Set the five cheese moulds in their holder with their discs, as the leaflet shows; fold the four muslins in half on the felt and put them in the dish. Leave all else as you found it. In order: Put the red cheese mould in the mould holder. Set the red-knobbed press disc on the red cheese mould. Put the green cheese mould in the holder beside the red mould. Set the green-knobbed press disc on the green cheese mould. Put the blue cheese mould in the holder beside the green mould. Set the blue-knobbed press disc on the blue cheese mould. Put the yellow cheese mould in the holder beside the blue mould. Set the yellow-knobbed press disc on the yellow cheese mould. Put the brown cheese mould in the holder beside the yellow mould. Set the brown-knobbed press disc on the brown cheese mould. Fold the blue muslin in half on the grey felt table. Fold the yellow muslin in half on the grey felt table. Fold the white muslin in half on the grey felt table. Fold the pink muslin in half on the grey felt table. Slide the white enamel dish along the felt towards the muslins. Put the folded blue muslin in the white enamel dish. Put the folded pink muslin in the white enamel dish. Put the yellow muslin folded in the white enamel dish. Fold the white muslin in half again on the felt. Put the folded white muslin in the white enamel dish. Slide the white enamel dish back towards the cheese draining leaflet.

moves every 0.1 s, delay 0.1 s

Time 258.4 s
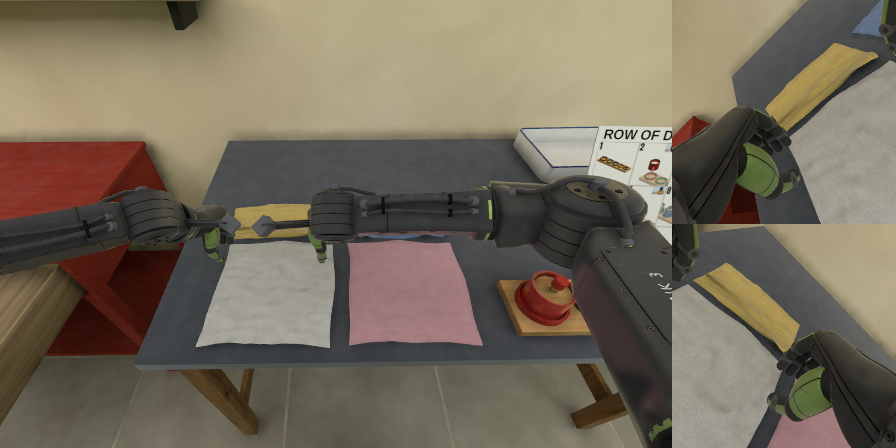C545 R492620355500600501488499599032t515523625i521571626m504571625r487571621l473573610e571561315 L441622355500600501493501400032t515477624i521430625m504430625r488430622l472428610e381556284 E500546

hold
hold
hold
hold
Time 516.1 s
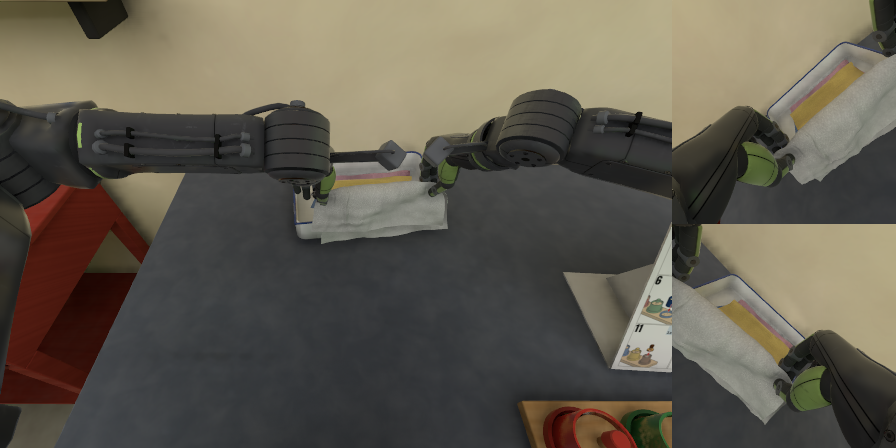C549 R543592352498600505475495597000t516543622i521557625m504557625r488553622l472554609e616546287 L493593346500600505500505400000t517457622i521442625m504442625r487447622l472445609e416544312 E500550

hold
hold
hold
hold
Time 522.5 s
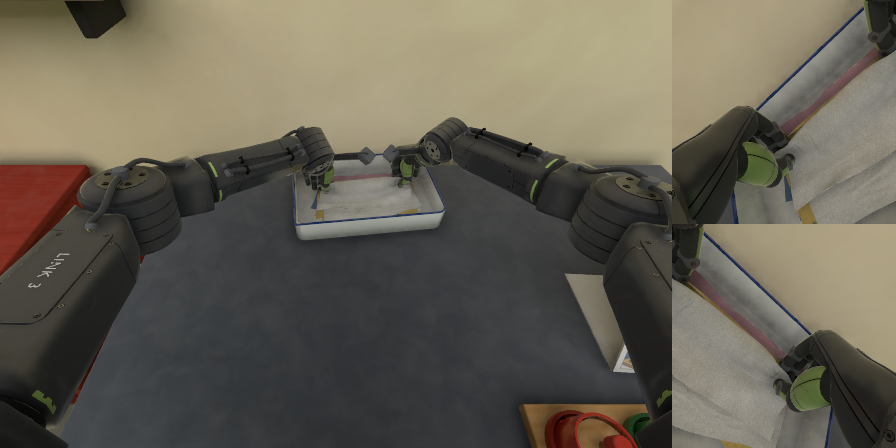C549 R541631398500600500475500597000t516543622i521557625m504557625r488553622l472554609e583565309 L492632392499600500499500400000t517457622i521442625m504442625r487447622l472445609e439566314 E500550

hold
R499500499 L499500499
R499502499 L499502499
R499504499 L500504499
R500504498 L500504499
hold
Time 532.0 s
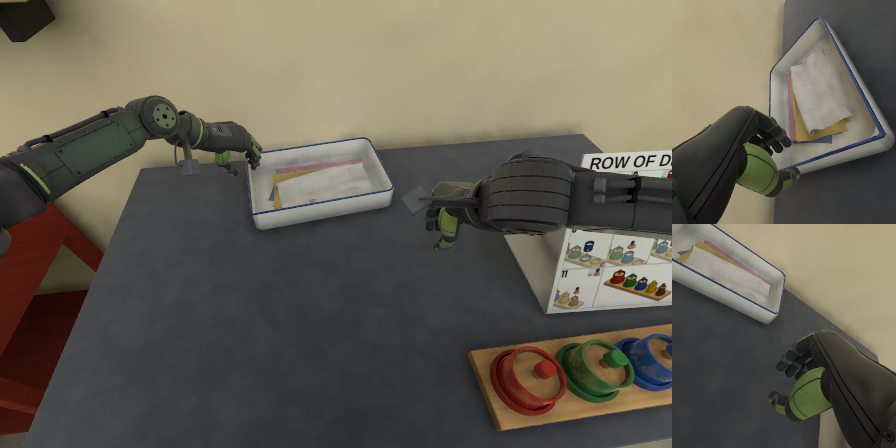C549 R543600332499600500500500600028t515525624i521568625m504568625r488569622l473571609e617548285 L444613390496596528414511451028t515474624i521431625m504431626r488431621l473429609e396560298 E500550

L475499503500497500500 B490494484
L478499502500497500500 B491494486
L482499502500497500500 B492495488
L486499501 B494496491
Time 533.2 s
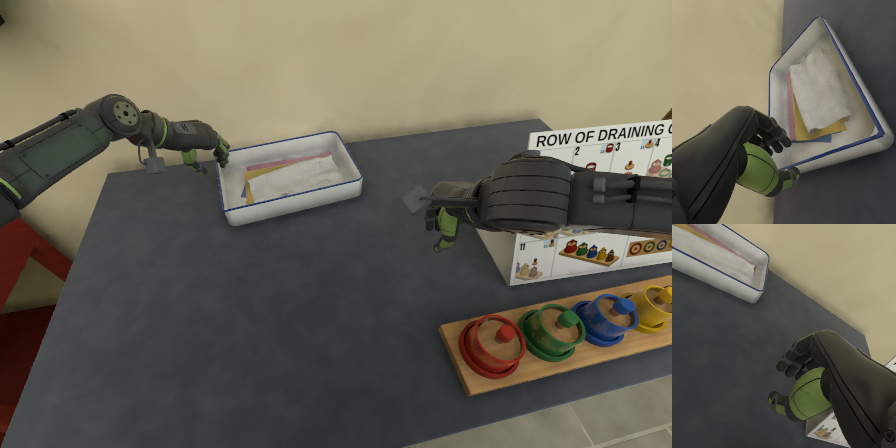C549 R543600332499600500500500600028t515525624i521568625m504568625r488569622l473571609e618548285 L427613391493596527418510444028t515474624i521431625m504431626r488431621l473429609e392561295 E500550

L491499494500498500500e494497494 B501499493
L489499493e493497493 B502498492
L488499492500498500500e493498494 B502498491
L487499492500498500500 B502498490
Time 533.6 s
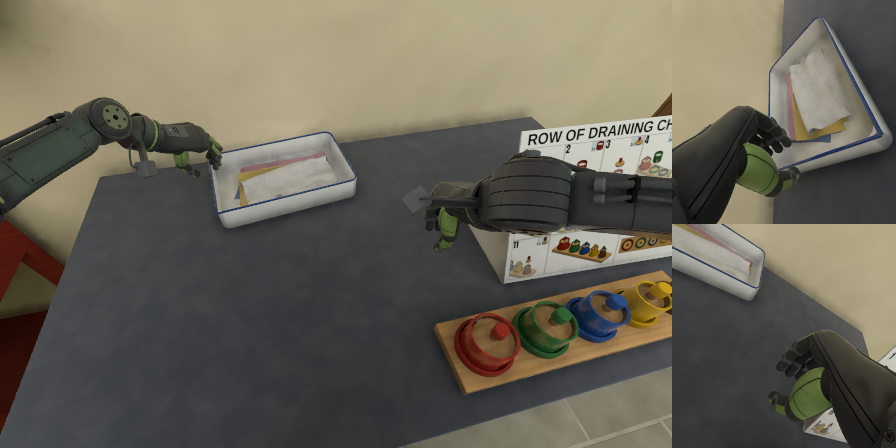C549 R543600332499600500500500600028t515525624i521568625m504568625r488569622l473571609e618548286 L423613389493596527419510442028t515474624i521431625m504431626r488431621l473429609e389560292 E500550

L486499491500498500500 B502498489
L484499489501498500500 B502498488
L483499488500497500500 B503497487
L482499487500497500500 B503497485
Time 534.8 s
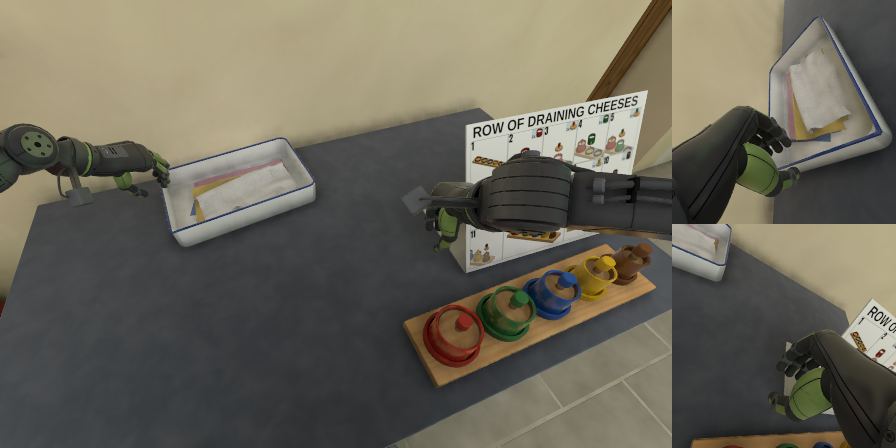C549 R543600333499600500500500600028t515525624i521568625m504568625r488569622l473571609e618548286 L398614373489596526428510432028t515474624i521431625m504431626r488431621l473429609e375558273 E500550

L476499478500496500500 B504496479
L475499478500496500500 B504496479
L474499477500495500500 B504496477
L475498476500495500500 B504496477
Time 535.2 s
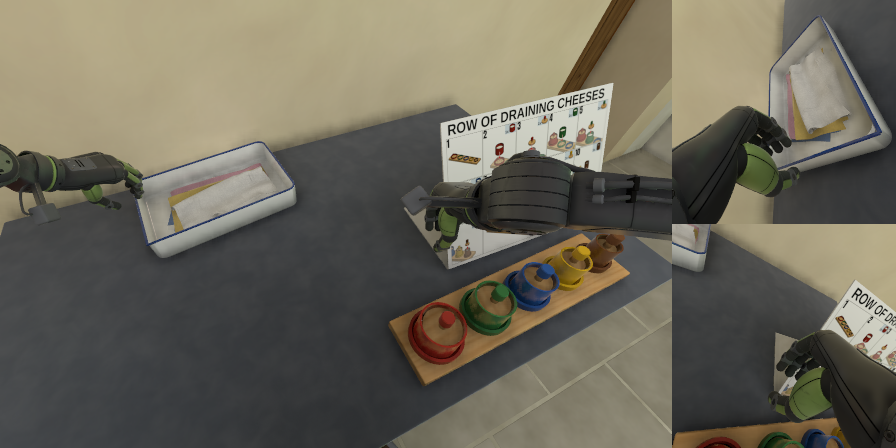C549 R543600333499600500500500600028t515525624i521568625m504568625r488569622l473571609e618548286 L387614364488596525432510427028t515474624i521431625m504431626r488431621l473429609e370557263 E500550

L475498475499495500500 B505495476
L475499475499495500500 B505495476
L476499474500495500500 B505495476
L476499473500495500500 B504495476
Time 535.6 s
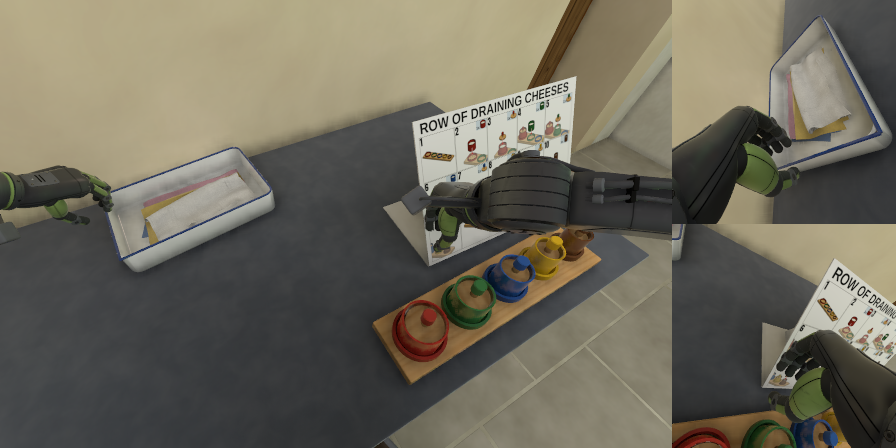C549 R543600333499600500500500600028t515525624i521568625m504568625r488569622l473571609e618548286 L376613354486596524438510422028t515474624i521431625m504431626r488431621l473429609e368554252 E500550

L475498472500495500500 B504495476
L476499471500496500500 B505496475
L476499470500495500500 B505496475
L476500471500495500500 B505495475
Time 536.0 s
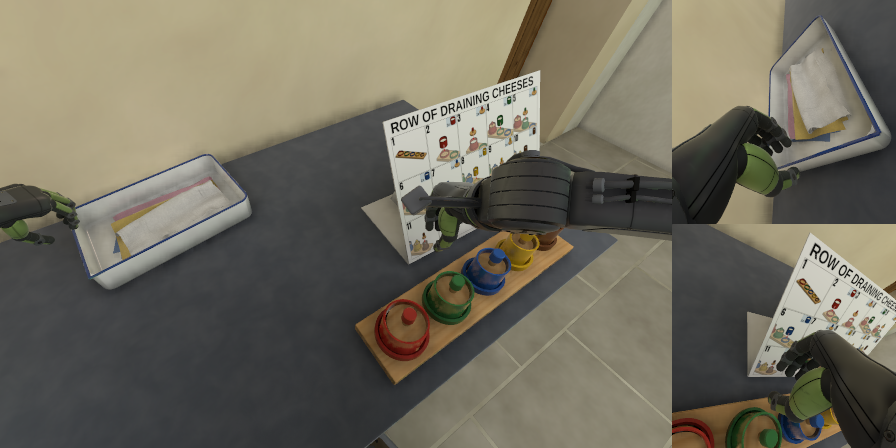C549 R543600333499600500500500600028t515525624i521568625m504568625r488569622l473571609e618548286 L365613342484596523444511418028t515474624i521431625m504431626r488431621l473429609e366550241 E500550

L477499470500495500500e500492476 B505495475
L478498469500495500500e501495475 B505495475
L479498469500495500500 B505495475
L479498468500495500500 B505495475
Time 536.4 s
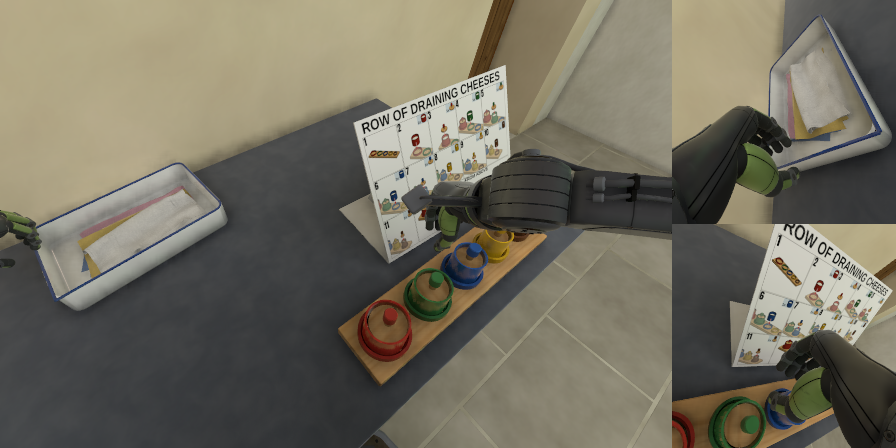C549 R543600333499600500500500600028t515525624i521568625m504568625r488569622l473571609e618547286 L354613329483596522450511414028t515474624i521431625m504431626r488431621l473429609e366546230 E500550

L480499469499495500500 B504495475
L481499469499495500500 B504495476
L481498469500495500500 B505496476
L482498469500495501500 B505496476
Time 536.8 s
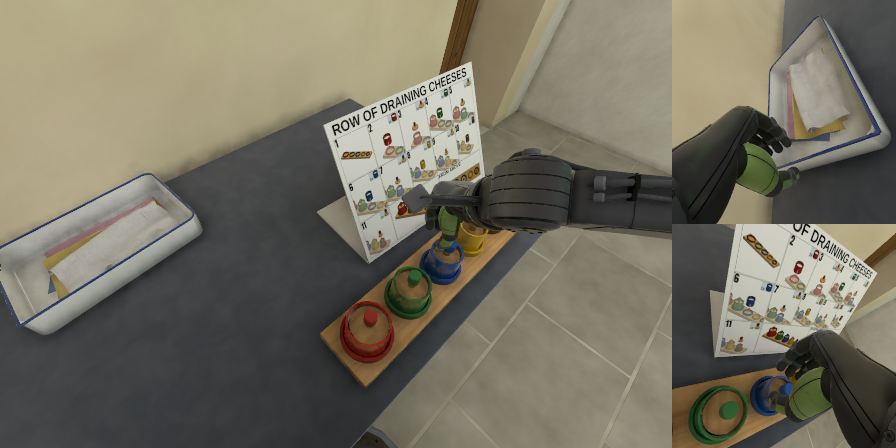C549 R543599333499600500500500600028t515525624i521568625m504568625r488569622l473571609e618547286 L345613316481596520457510410028t515474624i521431625m504431626r488431621l473429609e368543221 E500550

L483499469500495500500 B504495476
L484499469500496500500 B504495477
L485498469500496500500 B504496478
L486499470500495500500 B504496478
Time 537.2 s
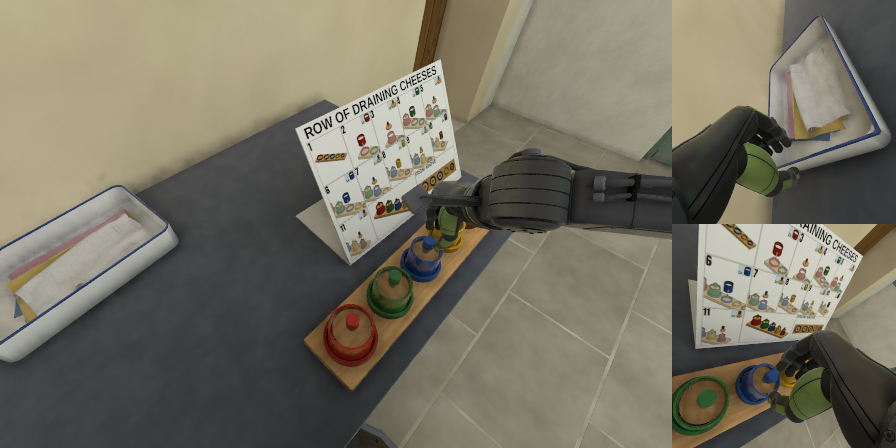C549 R543599333499600500500500600028t515525624i521568625m504568625r488569622l473571609e618547286 L337613302480596519463510408028t515474624i521431625m504431626r488431621l473429609e371542212 E500550

L486500471500495500500 B504496479
L487499472499496500500 B504496479
L488498473499496500500 B504496480
L490499474500496500500 B504496481
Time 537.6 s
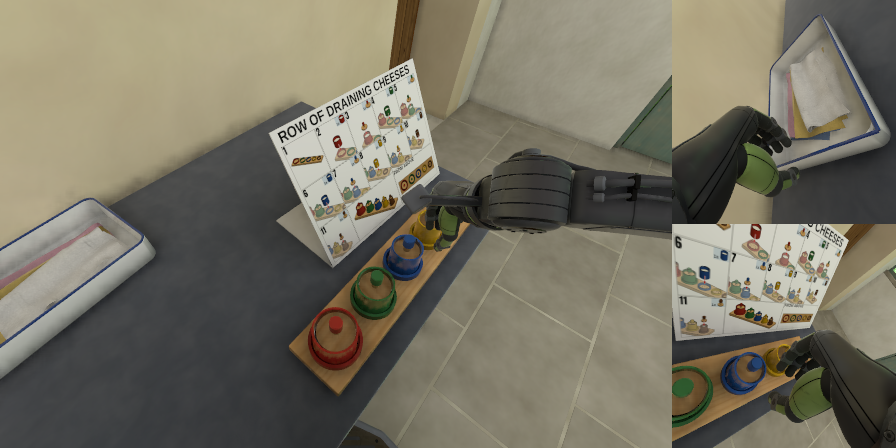C549 R543599333499600500500500600028t515525624i521568625m504568625r488569622l473571609e618547286 L331613290478596517470510405028t515474624i521431625m504431626r488431621l473429609e374542204 E500550

L490499474500496500500 B504496482
L491499475500497500500 B504497482
L492499477500497500500 B503497483
L492499478500497500500 B503497484
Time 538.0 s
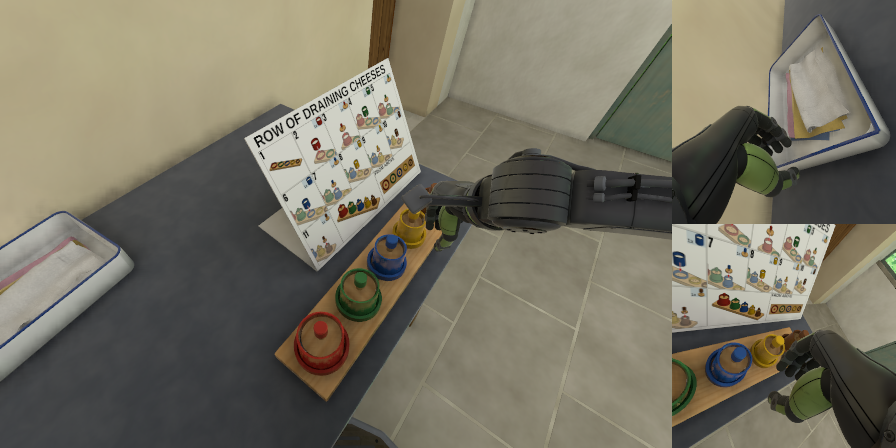C549 R543599333499600500500500600028t515525624i521568625m504568625r488569622l473571609e618547286 L326613278478596516475510404028t515474624i521431625m504431626r488431621l473429609e376543198 E500550

L493499478500497501500 B503497485
L494498479500497501500 B503497485
L495499482500497500500e505497493 B502497486
L496499483e504496495 B502498488
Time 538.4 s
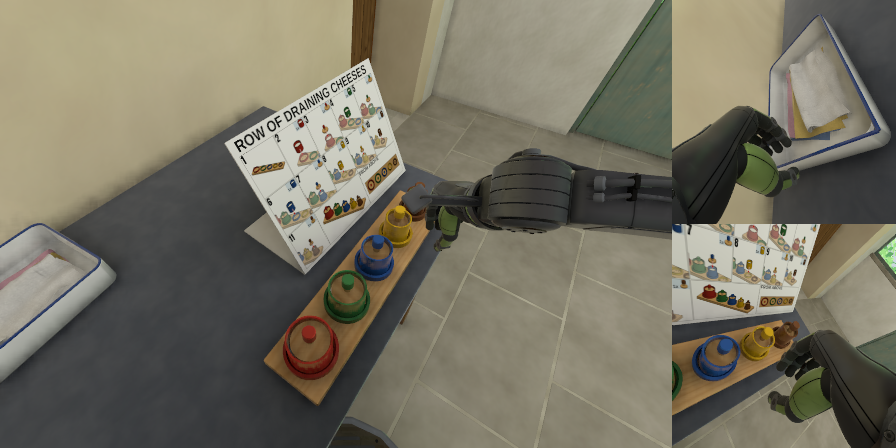C549 R543599333499600500500500600028t515525624i521568625m504568625r488569622l473571609e618547286 L323613269476596515479510403028t515474624i521431625m504431626r488431621l473429609e380544193 E500550

L496499484499498500500e504501494 B502498489
L496499486499497500500e504502494 B502498490
L496499487e504500495 B502498491
L498499489500499500500 B502499492
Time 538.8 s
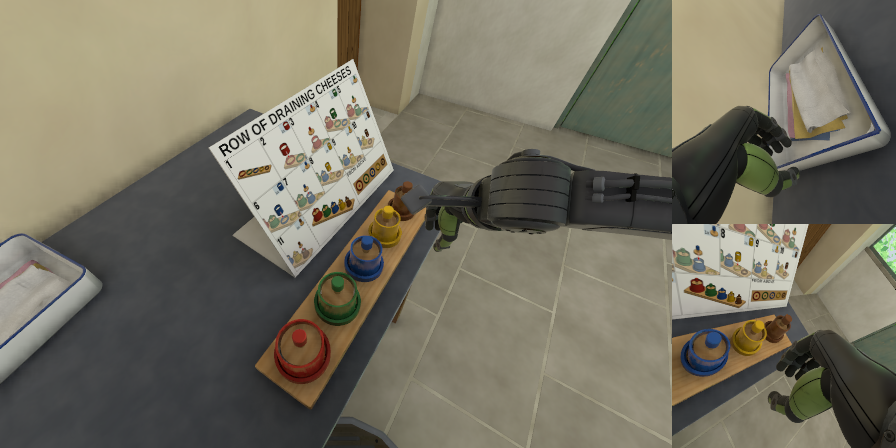C549 R543599333499600500500500600028t515525624i521568625m504568625r488569622l473571609e618548287 L321613262476596514483510402028t515474624i521431625m504431626r488431621l473429609e382544191 E500550

L498498490500499500500 B502499493
L498499492500499500500 B501499494
L499499494500499500500 B501499495
L500498496500499500500 B501499496
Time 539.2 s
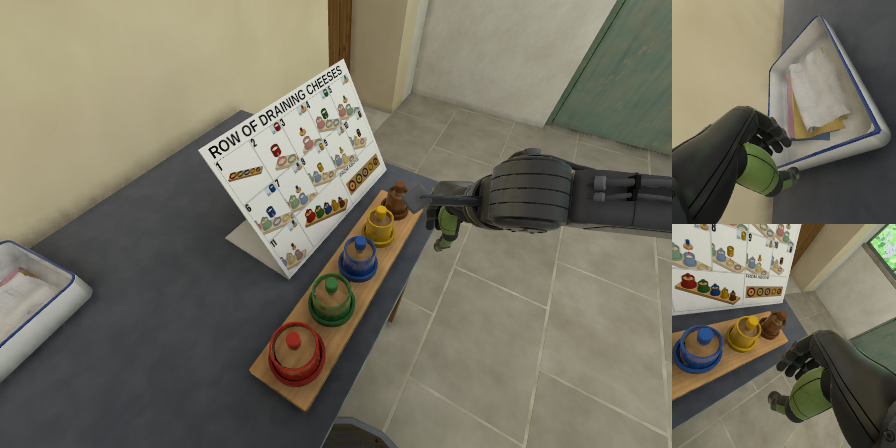C549 R543599333499600500500500600028t515525624i521568625m504568625r488569622l473571609e618547286 L319613257476596514485510402028t515474624i521431625m504431626r488431621l473429609e383544189 E500550

L500498497
hold
hold
L501499500
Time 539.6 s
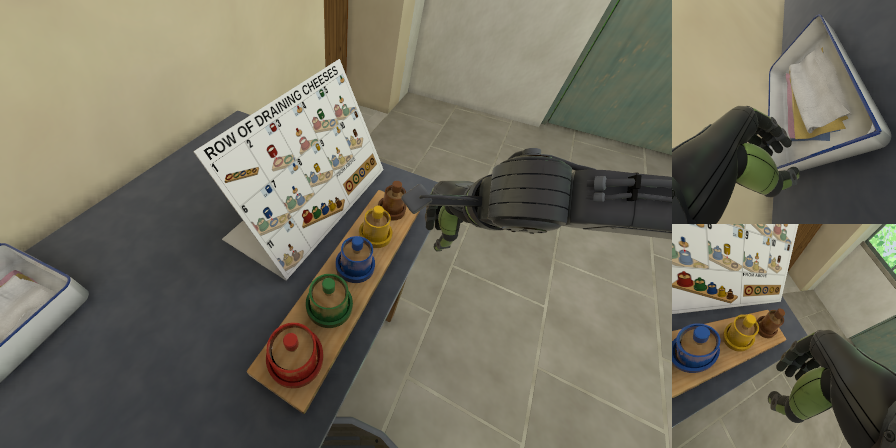C549 R543599333499600500500500600028t515525624i521568625m504568625r488569622l473571609e618547286 L319613256476596513486510402028t515474624i521431625m504431626r488431621l473429609e383544189 E500550

hold
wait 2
E508498
E532494
E565489
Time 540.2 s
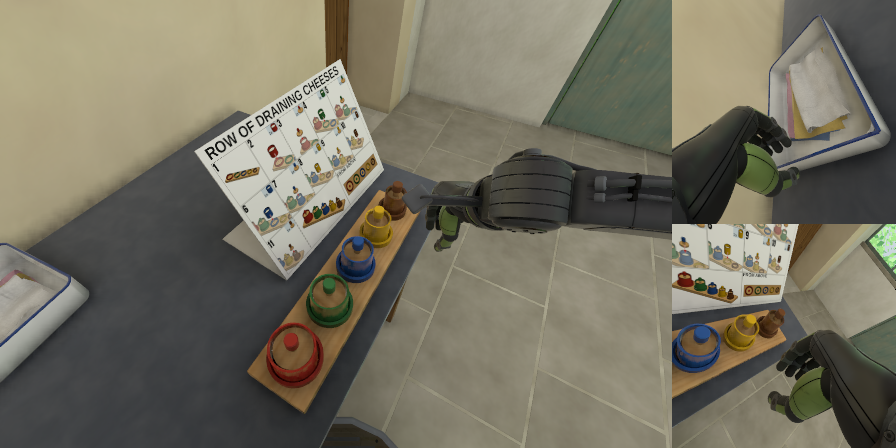C549 R543599333499600500501500600028t515525624i521568625m504568625r488569622l473571609e618547286 L319613257476596514485510402028t515474624i521431625m504431626r488431621l473429609e383544189 E500550

E597483
E619479
E624478
E612480
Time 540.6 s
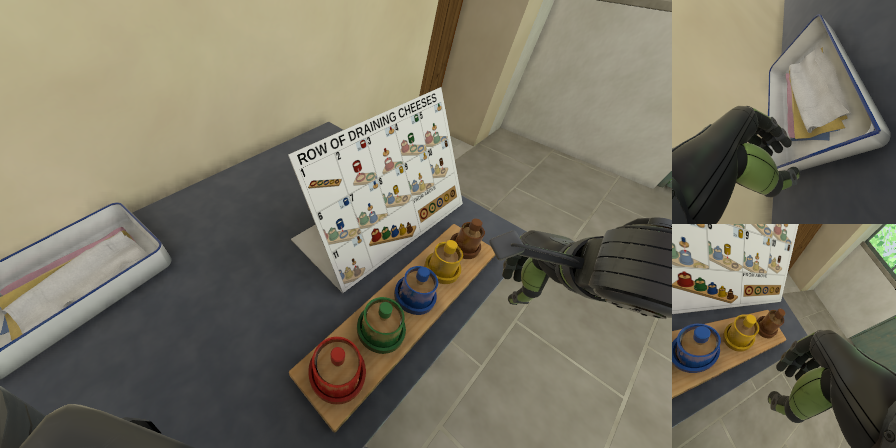C545 R575600311500600500535500594028t515525624i521568625m504568625r488569622l473571609e629549241 L338614316482596521452510413028t515474624i521431625m504431626r488431621l473429609e375545231 E520546

E583485
hold
hold
hold
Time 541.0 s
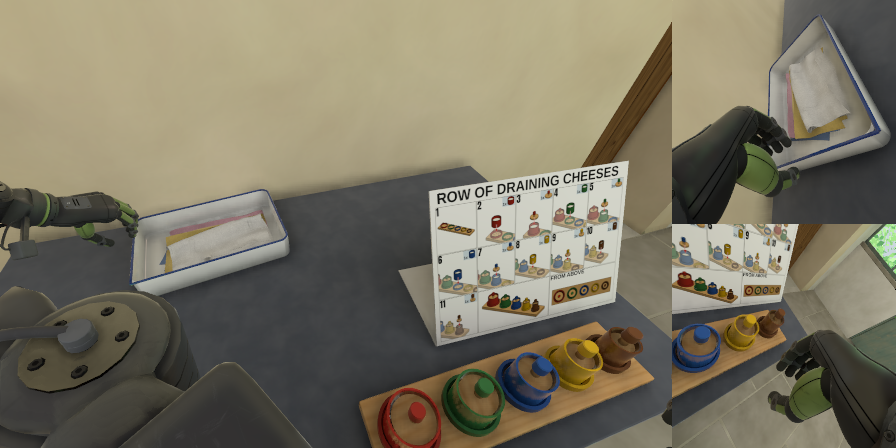C541 R600602274500600501569500572028t515525624i521568625m504568625r488569622l473571609e622550188 L385615372492596526422510438028t515474624i521431625m504431626r488431621l473429609e385546279 E544542

hold
hold
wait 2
L502499500500502500500
L502499501500504500500e500508502
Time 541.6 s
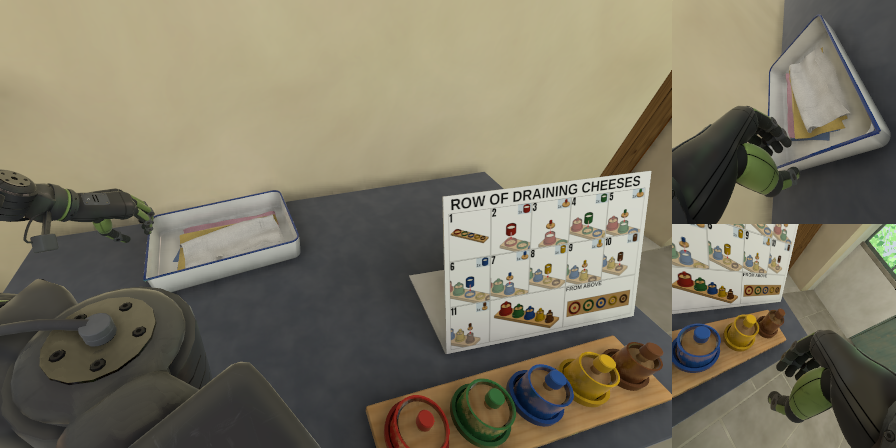C541 R601602271500600501571500571028t515525624i521568625m504568625r488569622l473571609e621550185 L388615374492596526420510440028t515474624i521431625m504431626r488431621l473429609e386546282 E545542

L503500502500505500500e500511503
L504501503500506500500e500513506
L504503503500508500500e501510508
L503505502500508500500
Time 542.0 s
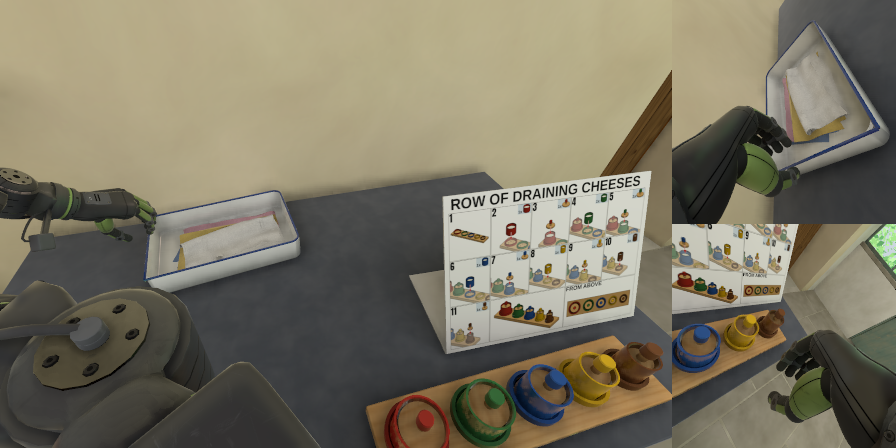C541 R601602271500600501571500571028t515525624i521568625m504568625r488569622l473571609e621550185 L389616375495596527416510446028t515474624i521431625m504431626r488431621l473429609e386551283 E545542

L503506501500508500500
L502507501500508500500
L501508501500507500500
L502508501501507501500
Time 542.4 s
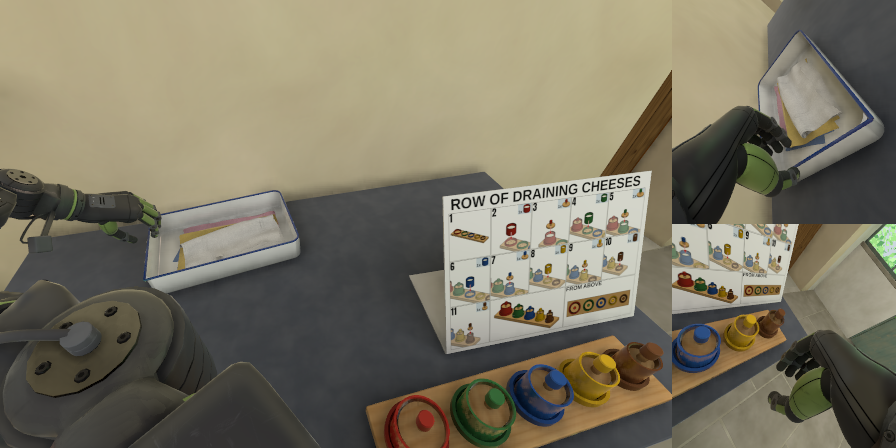C541 R601602271500600501571500571028t515525624i521568625m504568625r488569622l473571609e621550185 L390619376498596527410511457028t515474624i521431625m504431626r488431621l473429609e387554287 E545542

L501510500
L501513500500502500500e502516504
L501518499e502519504
L501520500
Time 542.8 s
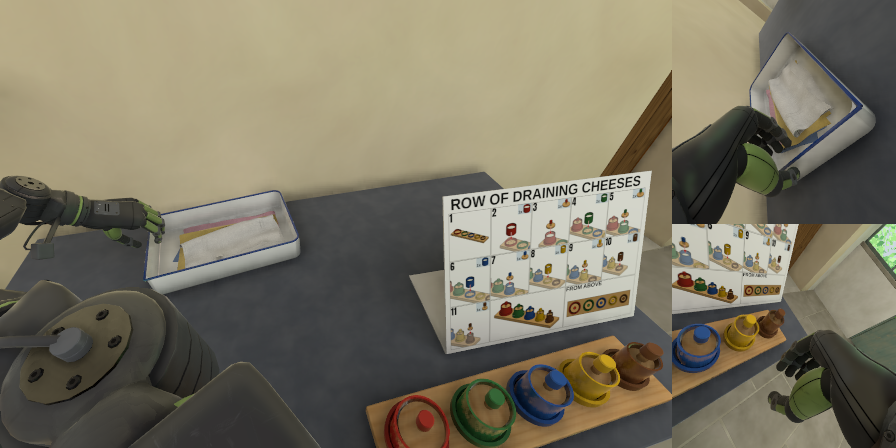C541 R601602271500600501571500571028t515525624i521568625m504568625r488569622l473571609e621550185 L390624376500596528407510464028t515474624i521431625m504431626r488431621l473429609e388559290 E545542

L501518500
L501513500
hold
L501501499
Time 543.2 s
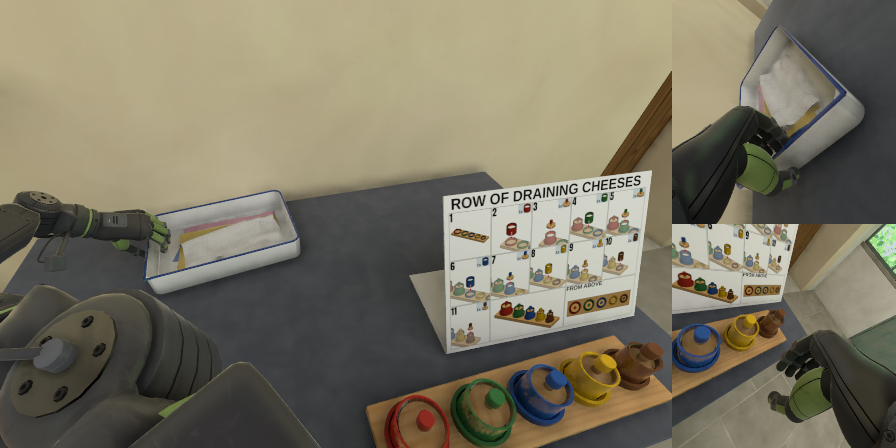C541 R601602271500600501571500571028t515525624i521568625m504568625r488569622l473571609e621550185 L390632376500596528407511464028t515474624i521431625m504431626r488431621l473429609e389564291 E545542

hold
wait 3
L502498500
hold
hold
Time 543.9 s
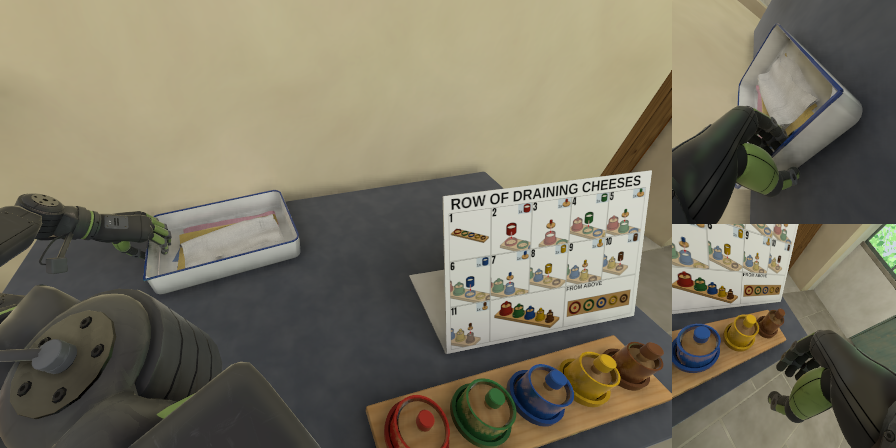C541 R601602271500600501571500571028t515525624i521568625m504568625r488569622l473571609e621550185 L390633376500596528407511464028t515474624i521431625m504431626r488431621l473429609e389564291 E545542

hold
Lt500495500i500505500m500506499r500505500l500505500
hold
Lt500495500i500506500m500506500l500505500
Lt500496500i500506500m500505500r500505500l500505500
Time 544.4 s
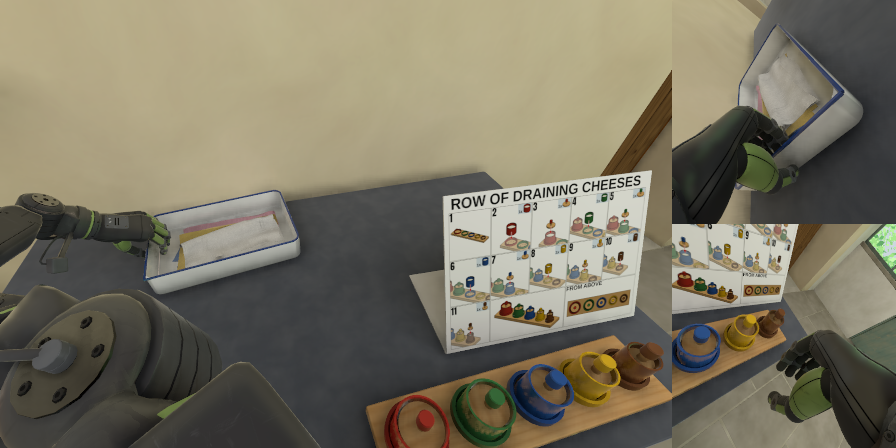C541 R601602271500600501571500571028t515525624i521568625m504568625r488569622l473571609e621550185 L390633376500596528407510464019t515470624i521436626m504436625r488435621l473433609e389564291 E545542

Lt500496500i500506500m500505500l500505500
Lt500496500i500506500m500505500r500505500l500506500
Lt500496500i500506500m500505500r500505500l500506500
Lt500501500i500506500m500505500r500505500l500506500
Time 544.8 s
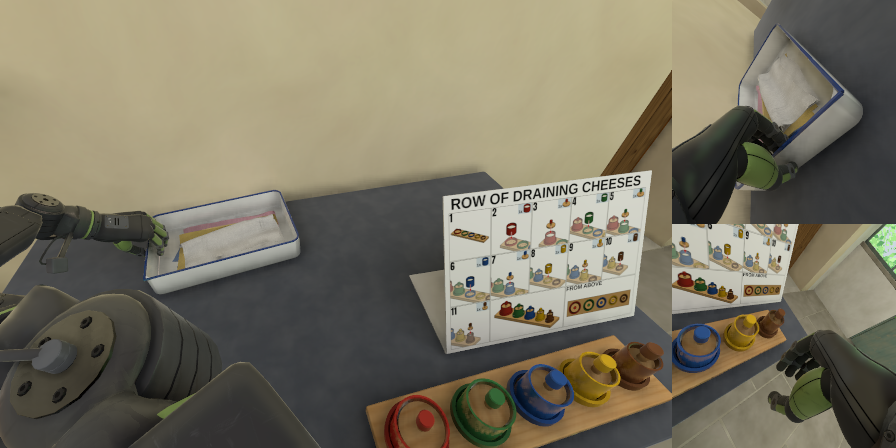C541 R601602271500600501571500571028t515525624i521568625m504568625r488569622l473571609e621550185 L390633376500596528407510464009t515467625i521443626m504442625r488440621l472440610e389564291 E545542

Li500506500m500505500r500505500l500506500
Lt500498500m500503500r500506500l500505500
Lt500490498i500504498m500501499r500505500l500503500
Lt501480494i499509496m500503498r500505500l500502500
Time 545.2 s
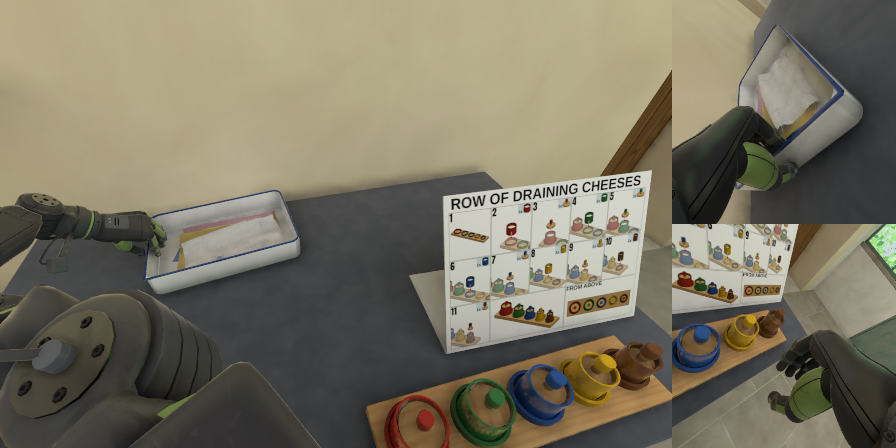C541 R601602271500600501571500571028t515525624i521568625m504568625r488569622l473571609e621550185 L390633376500596528407510464004t515467625i521449626m504447625r488447622l472447610e389564291 E545542

Lt503471488i499512494m500506497r500505500l500503500
Lt503471487i499513493r501505498l501503499
L502498500t503471487i499514493m501506497r501506497l502504498
Li498513494r501507497
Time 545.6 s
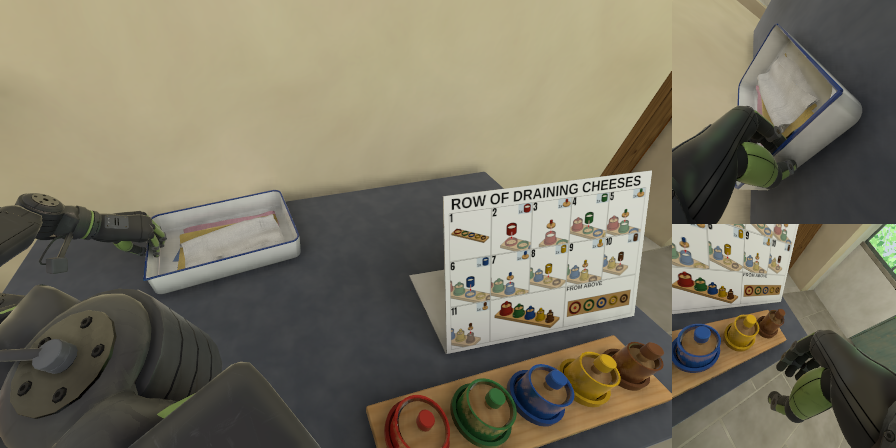C541 R601602271500600501571500571028t515525624i521568625m504568625r488569622l473571609e621550185 L390633376500596528407510464000t515464624i523451625m504449624r487449622l472448610e389564291 E545542

Lr501506497l501503499
Ll501502499
Li495513494
L503498501
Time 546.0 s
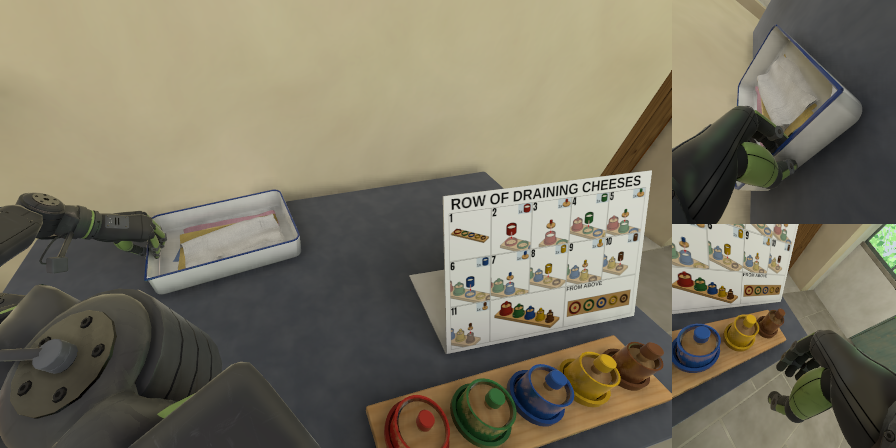C541 R601602271500600501571500571028t515525624i521568625m504568625r488569622l473571609e621550185 L391633376500596528407510464000t516464624i525451625m505450624r487450622l473448609e389564291 E545542

L507498504500500500500
L513498507500501500500
L518498510501502500500
L520498512501502500500
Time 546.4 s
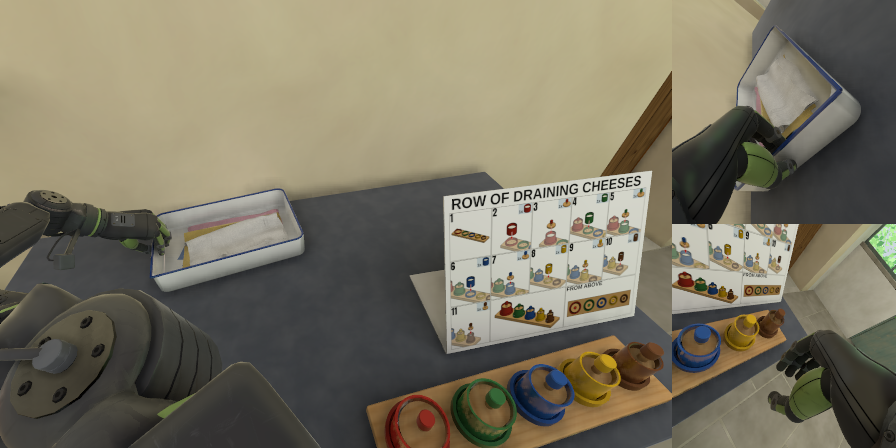C541 R601601271500600501571500571028t515525624i521568625m504568625r488569622l473571609e622550185 L394633378500596527407510465000t515464624i522450625m505449624r487450622l472448609e389564293 E545542

L521498513500502500500
L521498512500502500500
L520498511501502499500
L520498511501502499500
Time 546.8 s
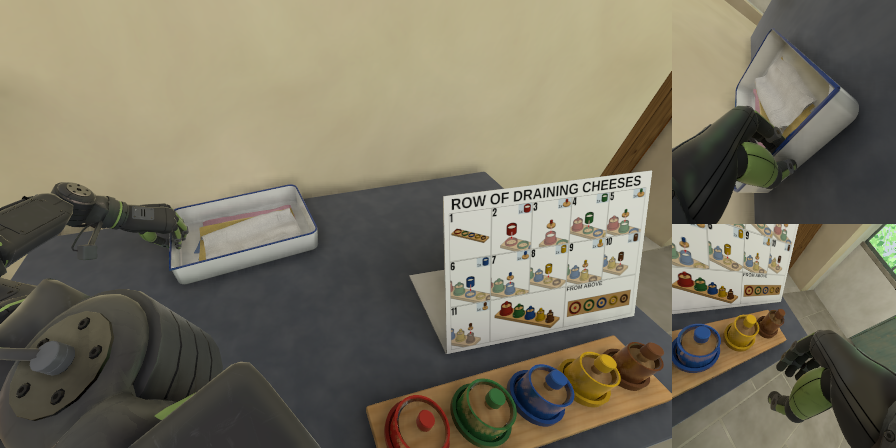C541 R601602271500600501571500571028t515525624i521568625m504568625r488569622l473571609e621550185 L402633384501596527406510469000t515463624i522450625m505450624r487450622l473449609e390564297 E545542

L520498511500502500500
L520498510500502500500
L520498510500502500500
L518498509
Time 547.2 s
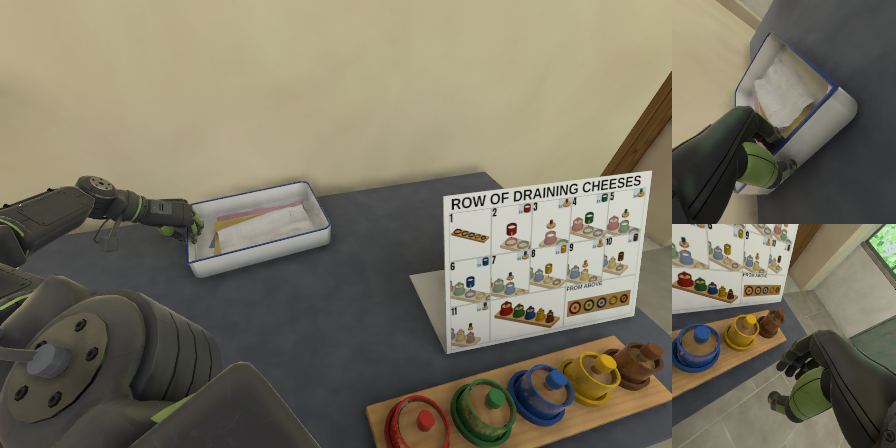C541 R601602271500600501571500571028t515525624i521568625m504568625r488569622l473571609e621550185 L410633388502596527405510472000t515463624i522450625m505450624r487450622l473449609e392564301 E545542

L515498507501501500500
L509498503501501500500t504471487i498515493m500504498
hold
hold
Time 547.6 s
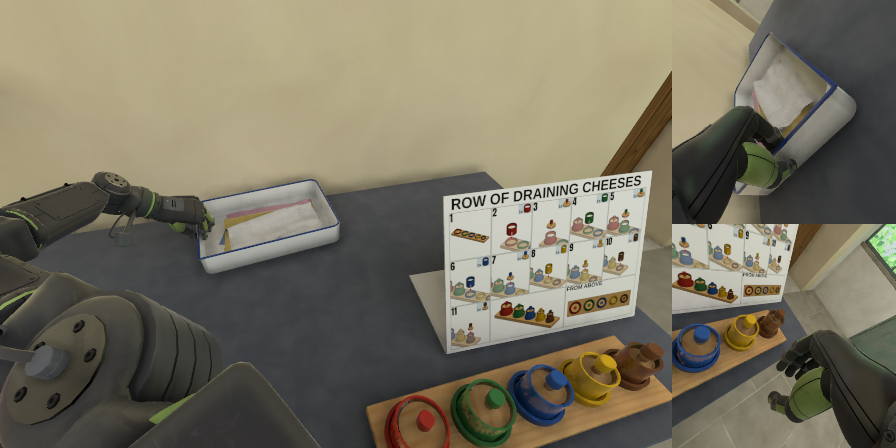C541 R601602271500600501571500571028t515525624i521568625m504568625r488569622l473571609e621550185 L415633391502596528404510473000t515463624i520450625m504450624r487450622l473449609e393564305 E545542

Ll499500500
hold
hold
hold
L500497499
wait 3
L500497499500502500500t504468484i501518491m500506496r501506497
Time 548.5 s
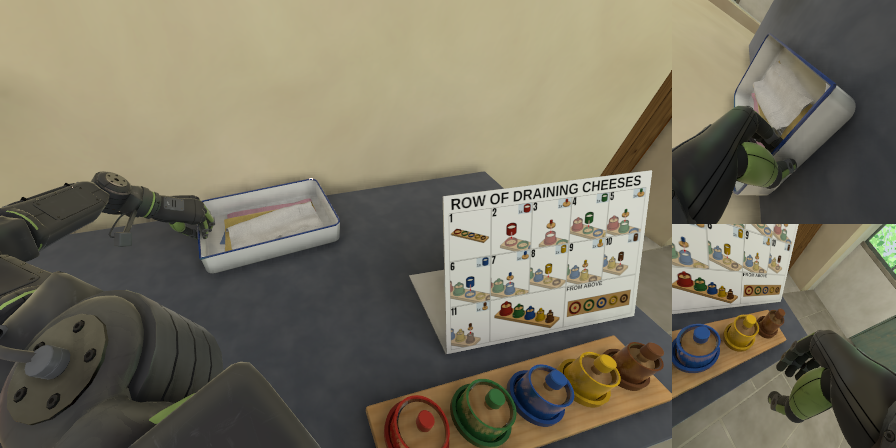C541 R601602271500600501571500571028t515525624i521568625m504568625r488569622l473571609e621550185 L415633391502596528404510473000t515463624i518449625m504449624r487450622l472449609e393564304 E545542

L501497500500504500500t504467484i501519491
L502497500500506500500m500507496l501501500
L504498500500508500500t504467483m501506497
L506498500500509500500i498520490
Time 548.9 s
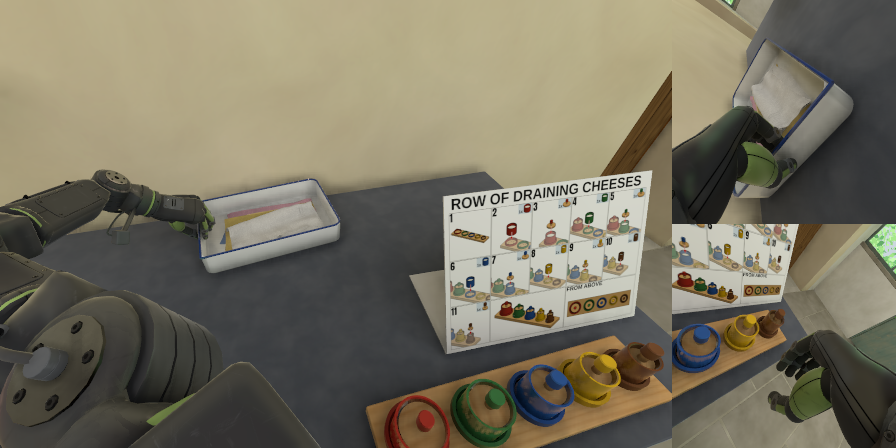C541 R601602271500600501571500571028t515525624i521568625m504568625r488569622l473571609e621550185 L415633391504596527403510479000t516462624i521449626m504450624r487451621l472449609e394564306 E545542

L508497501501509500500t502467483
L511497502501508500500
L515497503500507500500
L521498504500506500500
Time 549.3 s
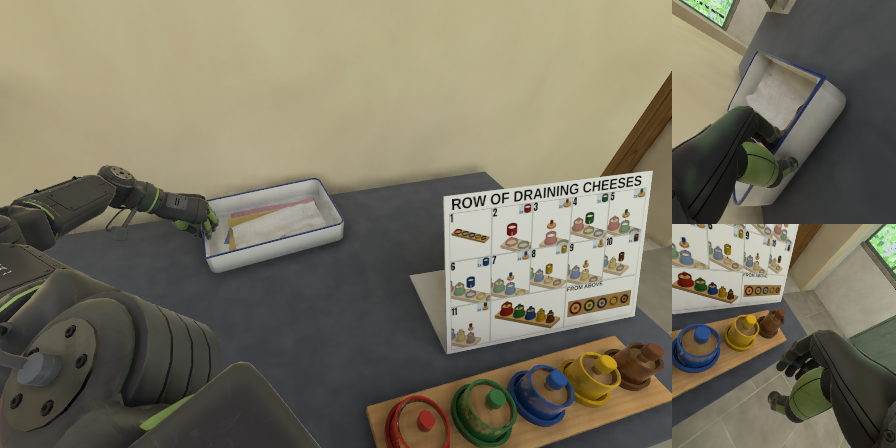C541 R601602271500600501571500571028t515525624i521568625m504568625r488569622l473571609e621550185 L418633392508596527401510491000t518462624i521448626m505450623r488454620l473450609e396564311 E545542

L526498505500506500500t500468484i497522489r500501500
L525498504500505500500
L520498503500503500500
L511497501
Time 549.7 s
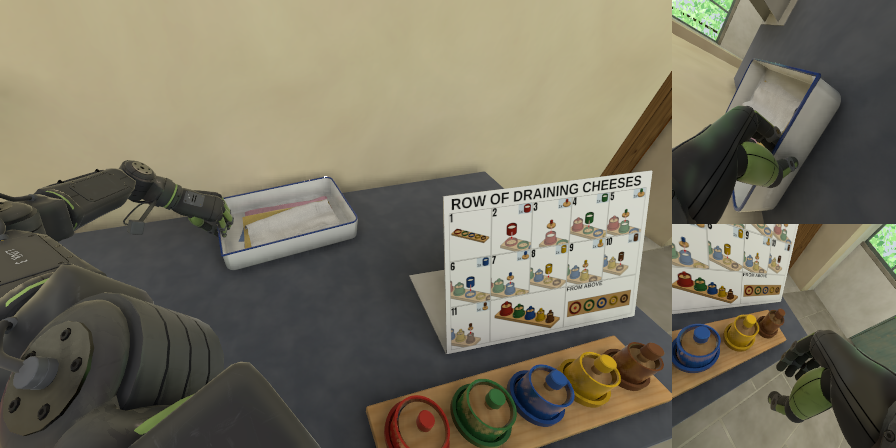C541 R601602271500600501571500571028t515525624i521568625m504568625r488569622l473571609e621550185 L427633394510596526401510499000t519462624i522448626m505451623r488455620l473450609e399563315 E545542

hold
L501498499
Lt498468484m500503498r500501500
hold
Lt498477490i498516493m500502499
Lt499493498i499505498m500501500r500500499
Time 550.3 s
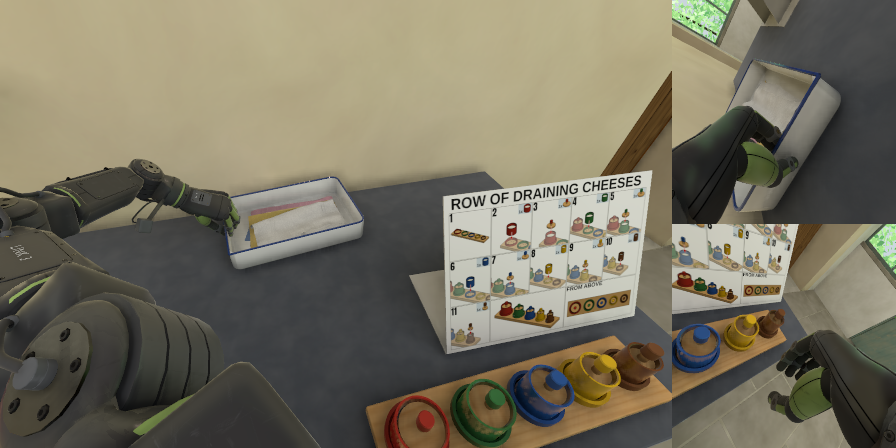C541 R601602271500600501571500571028t515525624i521568625m504568625r488569622l473571609e621550185 L430633395510596526401510500000t519461624i522447626m504451623r488455620l473450609e400563316 E545542

Lt500501500i499499500m500499500r500498500l500499500
Lt498503500i498497500m500496500r500496500l500496500
Lt498505499i500494499m500493500r500492501l499493500
Lt497509499i500488499m500489501r500489501l499489500
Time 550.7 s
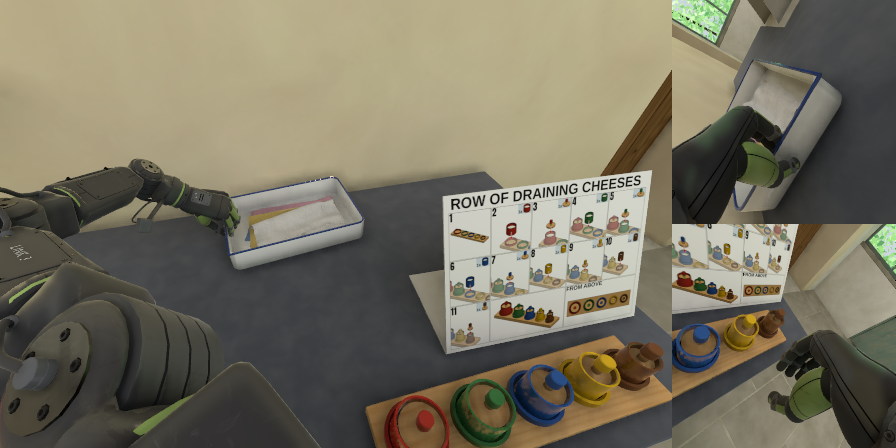C541 R601602271500600501571500571028t515525624i521568625m504568625r488569622l473571609e621550185 L430633395510596526401510500002t520464624i523445626m504450623r488454620l473449609e399563316 E545542

Lt497507500i498490499m500490502r500486501
Lt497502501i498495500r500491501l500492500
Li499501500m500497501r500493501l500495500
L500498501500498500500
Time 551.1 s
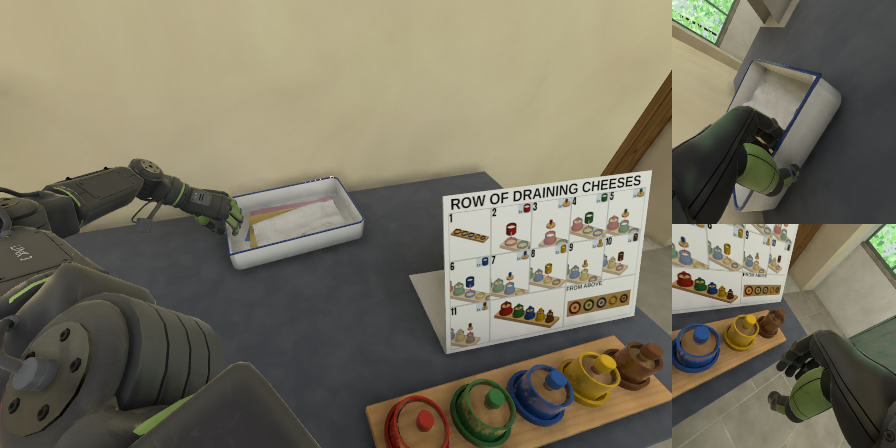C541 R601602271500600501571500571028t515525624i521568625m504568625r488569622l473571609e621550185 L430633395510596526401510500020t516472624i521435625m504438625r488439621l472438609e400563316 E545542

L500498504500495500500
L500499507500492500500
L499499509500490500500
L499499509500489500500
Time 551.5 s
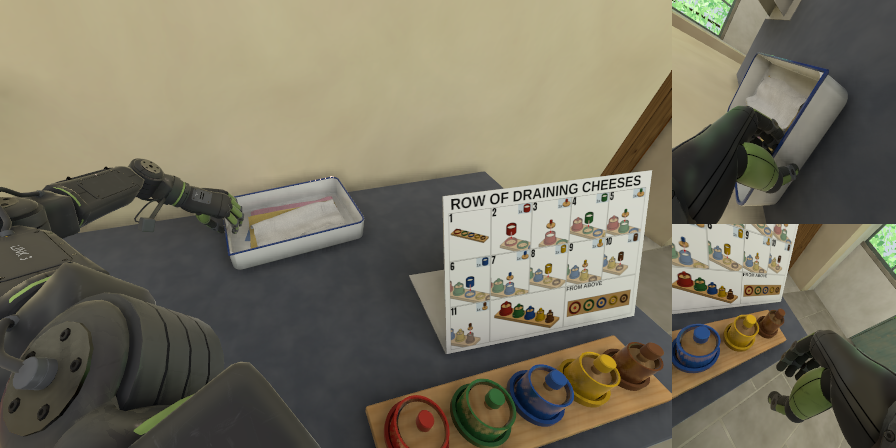C541 R601602271500600501571500571028t515525624i521568625m504568625r488569622l473571609e621550185 L429633397508596526401510494018t515470625i521437625m504437625r488436622l472435609e400562316 E545542

L500498509501490500500
L500498507501492500500
L500498505500494500500
hold
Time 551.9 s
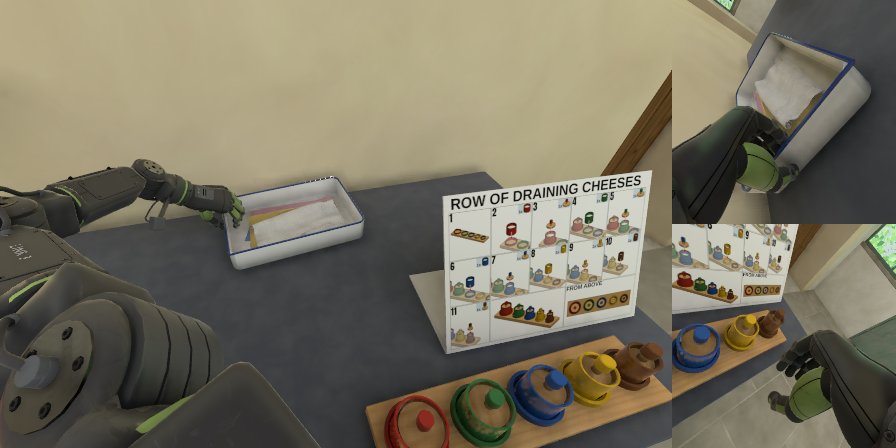C541 R601602271500600501571500571028t515525624i521568625m504568625r488569622l473571609e621550185 L429633401504596528403510479018t516470625i521437625m504437625r488436622l472435609e399562316 E545542

hold
Lt499499499
L500499499
L501499499
L506498501
L512498502
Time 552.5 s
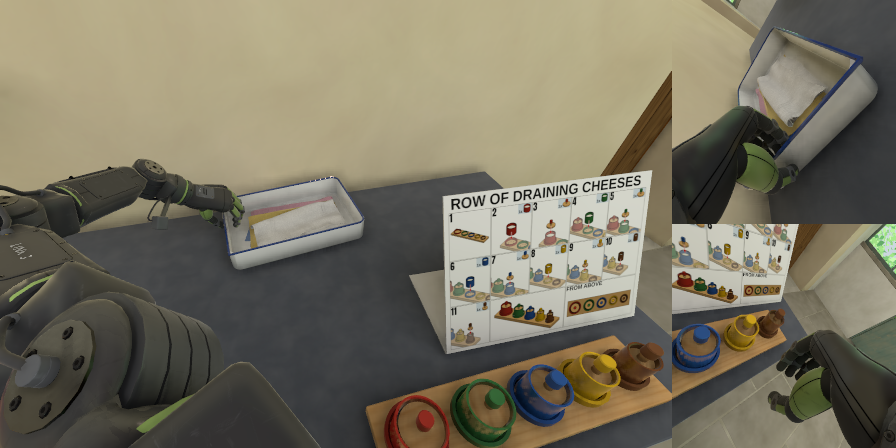C541 R601602271500600501571500571028t515525624i521568625m504568625r488569622l473571609e621550185 L429633401504596528403510477018t515470624i521437625m504437625r488436622l472435609e400562317 E545542

L518498504
L524498505t500494499
L528499506t500490499
L528499506t501489498
